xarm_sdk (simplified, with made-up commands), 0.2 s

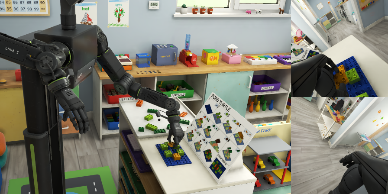R 278 -442 421, -1 0 -100, 92 -39 0, 81, tips 13 -10 103, 18 89 104, 3 90 105, -11 90 102, -24 88 86. L 528 116 56, -12 -11 -99, -62 78 -1, 16, tips 14 -19 91, 14 -58 92, 5 -38 52, -9 -36 47, -18 -35 43. Base. Camera 675 -1260 910, -19 90 -40, 97 23 5
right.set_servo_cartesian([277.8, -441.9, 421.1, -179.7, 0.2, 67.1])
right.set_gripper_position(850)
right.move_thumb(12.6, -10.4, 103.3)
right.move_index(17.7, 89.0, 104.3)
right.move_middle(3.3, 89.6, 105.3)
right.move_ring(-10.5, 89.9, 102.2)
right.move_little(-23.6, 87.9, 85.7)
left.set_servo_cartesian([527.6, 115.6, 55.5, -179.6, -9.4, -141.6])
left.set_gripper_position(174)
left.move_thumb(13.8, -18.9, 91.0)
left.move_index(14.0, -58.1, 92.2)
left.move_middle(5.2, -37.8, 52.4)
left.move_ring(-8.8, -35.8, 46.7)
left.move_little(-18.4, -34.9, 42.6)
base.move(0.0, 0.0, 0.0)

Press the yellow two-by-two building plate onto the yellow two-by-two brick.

right.set_servo_cartesian([277.9, -442.3, 420.8, -179.7, 0.1, 67.1])
right.move_thumb(12.5, -10.3, 103.3)
left.set_servo_cartesian([555.0, 83.8, 46.1, -179.4, -9.0, -150.2])
left.set_gripper_position(13)
left.move_thumb(13.8, -29.7, 86.0)
left.move_index(16.0, -45.7, 86.9)
left.move_middle(5.2, -37.9, 52.4)
left.move_ring(-9.0, -36.0, 46.5)
left.move_little(-18.1, -34.9, 42.6)
base.move(-0.2, 0.0, 0.0)
